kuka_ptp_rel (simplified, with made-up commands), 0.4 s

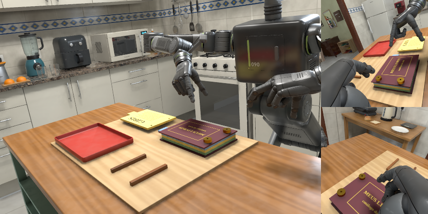R joints 106 56 -98 128 -112 42 -104, 425 -58 146, -8 50 -86, 95 30 9, 72, tips 15 -12 123, 15 105 124, 6 44 74, -10 40 66, -21 39 60. L joints 53 67 -39 108 121 -57 -24, 437 205 145, -8 -51 -86, -57 73 -38, 96, tips 15 12 123, 23 -106 124, 6 -106 125, -10 -40 66, -21 -39 59. Torso joints 241. Base. Camera 1125 541 395, -63 -72 -29, -73 68 -12

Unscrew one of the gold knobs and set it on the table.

R: PTP_REL {A1 0.16, A2 -0.91, A3 0.24, A4 0.28, A5 -0.80, A6 0.81, A7 1.35}
R: GRIP(71.8)
L: PTP_REL {A1 -0.88, A2 0.81, A3 0.59, A4 -0.12, A5 1.20, A6 0.03, A7 -1.25}
SET_base({forward 41.3, left -83.9, turn_left -1.35})
